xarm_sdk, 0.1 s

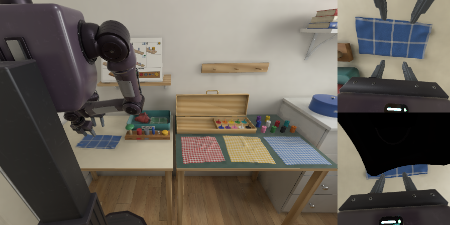R 376 88 904, 36 -8 -93, -22 -98 0, 49. L 490 64 900, -1 0 -100, 20 98 0, 49. Base. Camera -467 -325 1482, 87 -9 -48, -12 -99 -2
right.set_servo_cartesian([375.6, 88.2, 903.9, 179.7, -21.7, -12.4])
right.set_gripper_position(377)
left.set_servo_cartesian([489.5, 64.1, 900.3, -179.7, -0.3, 168.5])
left.set_gripper_position(375)
base.move(0.0, 0.0, 0.0)

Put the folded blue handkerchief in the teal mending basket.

right.set_servo_cartesian([368.2, 81.4, 907.3, 180.3, -22.1, -12.5])
left.set_servo_cartesian([482.4, 57.0, 904.8, -180.2, 0.1, 168.5])
base.move(-1.9, -2.3, 0.1)
